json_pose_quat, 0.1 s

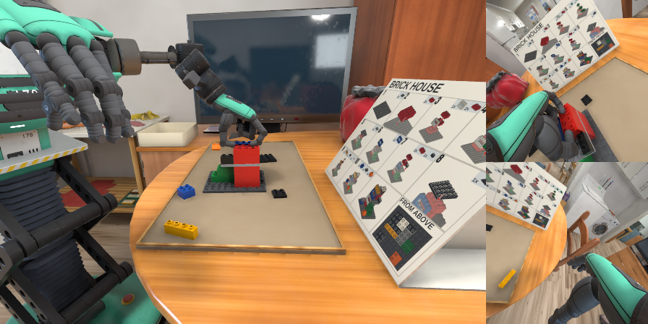R 499 -117 239, 0 0 -100, 100 -1 0, 96, tips 15 -12 123, 21 106 124, 4 107 126, -13 107 122, -28 104 102. L 531 231 112, 3 0 -100, -93 -38 -3, 21, tips 16 -22 105, 17 -73 106, 7 -45 62, -10 -42 56, -22 -42 51. Base. Camera 778 -288 287, -40 85 -34, 91 42 -3
{"right": {"position": [0.499, -0.117, 0.239], "rotation": [0.002, -0.709, -0.705, 0.000], "gripper": 0.096, "thumb": [0.015, -0.012, 0.123], "index": [0.021, 0.106, 0.124], "middle": [0.004, 0.107, 0.126], "ring": [-0.013, 0.107, 0.122], "little": [-0.028, 0.104, 0.102]}, "left": {"position": [0.531, 0.231, 0.112], "rotation": [0.010, -0.830, 0.557, -0.012], "gripper": 0.021, "thumb": [0.016, -0.022, 0.105], "index": [0.017, -0.073, 0.106], "middle": [0.007, -0.045, 0.062], "ring": [-0.010, -0.042, 0.056], "little": [-0.022, -0.042, 0.051]}, "base": [0.000, 0.000, 0.000]}

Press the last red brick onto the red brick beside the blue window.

{"right": {"position": [0.498, -0.117, 0.239]}, "left": {"position": [0.531, 0.230, 0.114], "rotation": [0.009, -0.830, 0.558, -0.011], "gripper": 0.024, "thumb": [0.016, -0.021, 0.105], "index": [0.017, -0.074, 0.106], "middle": [0.007, -0.044, 0.063]}, "base": [0.000, 0.000, 0.001]}
